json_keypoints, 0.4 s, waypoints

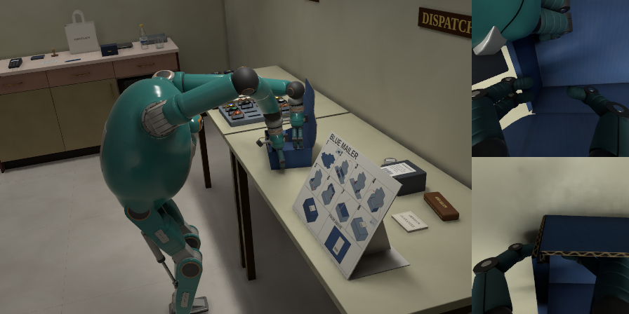R 487 -132 13, 10 0 -100, 2 100 0, 30, tips 0 -24 129, 12 23 131, -12 23 130. L 570 -108 75, 0 -13 -99, 29 95 -12, 46, tips 0 32 130, 12 -31 131, -12 -31 130. Base. Camera 137 -1888 879, 9 91 -41, 99 -13 -9
{"right": {"points": [475.0, -131.4, 132.3, 486.2, -156.8, 13.0, 487.4, -106.8, 12.9], "thumb": [0.0, -24.4, 129.3], "index": [11.5, 22.7, 130.7], "middle": [-11.5, 22.7, 130.4]}, "left": {"points": [570.6, -92.9, 193.7, 579.8, -76.8, 70.7, 560.4, -139.5, 78.8], "thumb": [0.0, 32.3, 129.7], "index": [11.5, -31.0, 130.9], "middle": [-11.5, -31.0, 130.4]}, "base": [0.0, 0.0, 0.000]}

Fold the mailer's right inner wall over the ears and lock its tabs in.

{"right": {"points": [476.3, -132.0, 133.4, 487.1, -157.4, 14.0, 488.3, -107.3, 13.9], "thumb": [0.0, -24.7, 129.3], "index": [11.5, 23.3, 130.6], "middle": [-11.5, 22.5, 130.5]}, "left": {"points": [571.3, -95.3, 176.8, 579.0, -73.5, 54.1, 559.4, -139.0, 60.5], "thumb": [0.0, 32.2, 129.7], "index": [11.5, -31.1, 130.8], "middle": [-11.5, -35.2, 136.7]}, "base": [0.0, -0.1, 0.000]}
